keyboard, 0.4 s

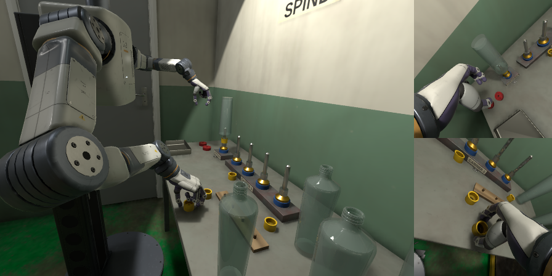R -46 422 568, 2 100 0, 99 -2 15, 47, tips 15 16 124, 24 79 126, 6 78 125, -10 40 66, -22 39 60. L -25 133 1096, 0 100 0, -99 0 -14, 44, tips 16 -17 124, 24 -76 125, 6 -77 125, -10 -40 66, -21 -39 59. Base. Camera 1166, 1 30 95, 100 -4 0

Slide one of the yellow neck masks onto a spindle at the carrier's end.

R> x13 thumb 0 4 0 index 0 -7 0 middle 0 -6 0
